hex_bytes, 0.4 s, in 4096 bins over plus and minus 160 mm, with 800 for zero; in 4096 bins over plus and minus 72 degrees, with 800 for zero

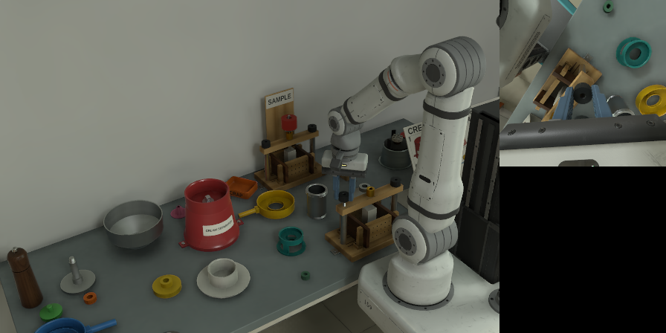R 197 884 1288, 1 100 0, -95 1 30, 27. Base. Camera 1065, -3 52 85, 100 6 0

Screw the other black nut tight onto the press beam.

8167F088C800800800FF1800800800
